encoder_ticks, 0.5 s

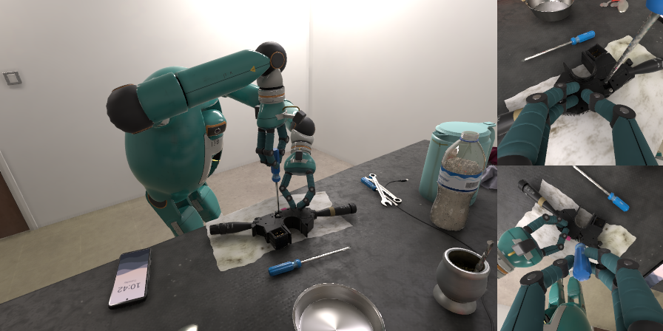R joints 88 88 -55 104 103 -100 151, 447 -349 205, 1 0 -100, -36 -93 0, 10, tips 0 -14 145, 12 14 146, -12 11 146. L joints 94 0 -65 48 -85 48 -125, 494 -313 58, 1 -72 -69, -100 -1 0, 2, tips 0 10 145, 12 -9 146, -12 -10 147. Torso joints 456. Camera 582 -973 493, -28 86 -42, 96 28 -8
3052,3044,1428,3235,3219,906,3768,10,0,-14,145,12,14,146,-12,11,146,3122,2050,1308,2593,1080,2592,631,2,0,10,145,12,-9,146,-12,-10,147,456

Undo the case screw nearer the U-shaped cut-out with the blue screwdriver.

3050,3039,1430,3228,3218,901,3766,0,0,9,133,12,-6,136,-12,-5,139,3120,2044,1308,2581,1082,2593,623,6,0,10,145,12,-9,146,-12,-16,150,456
